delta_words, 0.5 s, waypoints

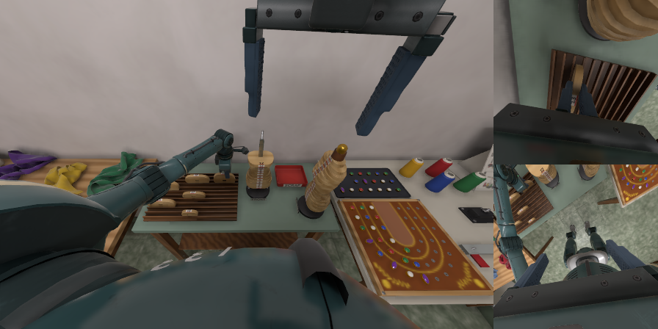R 67 92 170, 0 100 0, 95 0 -32, 110. L -90 591 505, -1 100 0, -1 0 -100, 14. Base. Head 18 46. Camera 1432, 0 72 69, 100 0 0

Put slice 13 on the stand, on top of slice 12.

R right 0 L up 35 away 1 tipaway 2 close 5
